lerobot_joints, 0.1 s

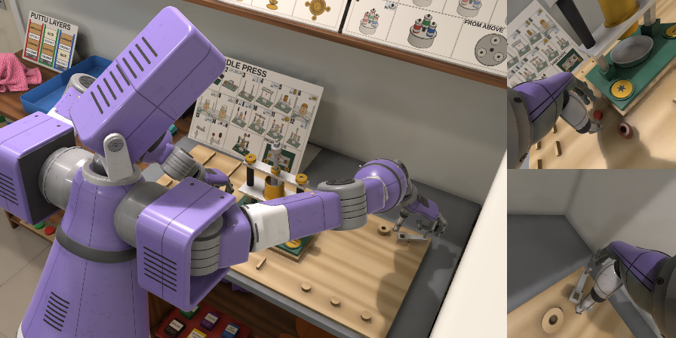R joints 102 35 -117 39 70 -54 86, 640 -462 60, 0 0 -100, 45 -89 0, 92, tips 15 -7 124, 24 100 125, 7 100 126, -10 40 66. L joints 104 36 -118 117 27 -59 92, 448 57 50, 0 -1 -100, -96 28 0, 45, tips 15 -17 124, 24 -76 125, 6 -77 125, -10 -40 66. Torso joints 474. Base. Camera -414 -585 1100, 65 39 -65, 52 -85 1
{"right_j1.pos": 101.9, "right_j2.pos": 35.1, "right_j3.pos": -117.4, "right_j4.pos": 38.9, "right_j5.pos": 70.3, "right_j6.pos": -54.3, "right_j7.pos": 85.7, "right_grip.pos": 96, "right_thumb_x.pos": 15.0, "right_thumb_y.pos": -6.7, "right_thumb_z.pos": 124.4, "right_index_x.pos": 24.2, "right_index_y.pos": 100.0, "right_index_z.pos": 125.5, "right_middle_x.pos": 6.7, "right_middle_y.pos": 100.5, "right_middle_z.pos": 125.5, "right_ring_x.pos": -9.9, "right_ring_y.pos": 40.0, "right_ring_z.pos": 66.1, "left_j1.pos": 103.7, "left_j2.pos": 36.2, "left_j3.pos": -118.2, "left_j4.pos": 117.2, "left_j5.pos": 26.8, "left_j6.pos": -58.5, "left_j7.pos": 91.8, "left_grip.pos": 46, "left_thumb_x.pos": 15.3, "left_thumb_y.pos": -16.8, "left_thumb_z.pos": 124.3, "left_index_x.pos": 23.9, "left_index_y.pos": -75.8, "left_index_z.pos": 125.1, "left_middle_x.pos": 6.5, "left_middle_y.pos": -76.8, "left_middle_z.pos": 125.5, "left_ring_x.pos": -9.8, "left_ring_y.pos": -40.1, "left_ring_z.pos": 66.3, "t1.pos": 474.2, "forward.pos": 0.0, "left.pos": 0.0, "turn_left.pos": 0.0}

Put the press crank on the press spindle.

{"right_j1.pos": 101.1, "right_j2.pos": 34.0, "right_j3.pos": -117.0, "right_j4.pos": 36.8, "right_j5.pos": 70.8, "right_j6.pos": -53.9, "right_j7.pos": 84.9, "right_grip.pos": 96, "right_thumb_x.pos": 15.0, "right_thumb_y.pos": -6.6, "right_thumb_z.pos": 124.4, "right_index_x.pos": 23.9, "right_index_y.pos": 99.3, "right_index_z.pos": 125.5, "right_middle_x.pos": 6.6, "right_middle_y.pos": 100.7, "right_middle_z.pos": 125.5, "right_ring_x.pos": -9.9, "right_ring_y.pos": 40.0, "right_ring_z.pos": 66.2, "left_j1.pos": 103.7, "left_j2.pos": 36.2, "left_j3.pos": -118.2, "left_j4.pos": 117.2, "left_j5.pos": 26.8, "left_j6.pos": -58.5, "left_j7.pos": 91.8, "left_grip.pos": 46, "left_thumb_x.pos": 16.1, "left_thumb_y.pos": -16.2, "left_thumb_z.pos": 124.4, "left_index_x.pos": 23.6, "left_index_y.pos": -75.4, "left_index_z.pos": 125.1, "left_middle_x.pos": 6.5, "left_middle_y.pos": -76.7, "left_middle_z.pos": 125.5, "left_ring_x.pos": -9.8, "left_ring_y.pos": -39.8, "left_ring_z.pos": 66.2, "t1.pos": 474.2, "forward.pos": 0.0, "left.pos": 0.0, "turn_left.pos": 0.0}
